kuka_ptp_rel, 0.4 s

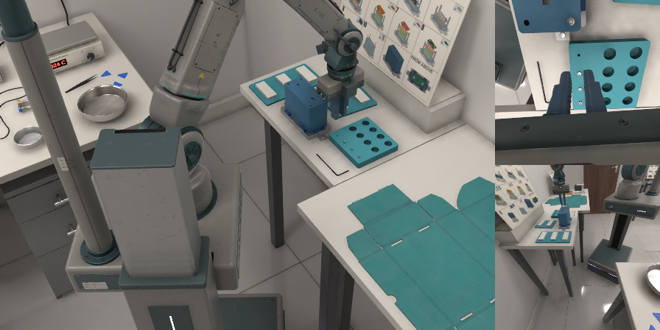R joints 39 32 -16 111 14 38 -98, 349 -374 902, 0 0 -100, 55 -84 0, 14. Torso joints 525. Base. Camera -835 -232 1899, 71 6 -70, 2 -100 -6

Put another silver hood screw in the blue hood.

PTP_REL {A1 6.67, A2 3.20, A3 5.30, A4 0.68, A5 -2.76, A6 -4.77, A7 -15.57}
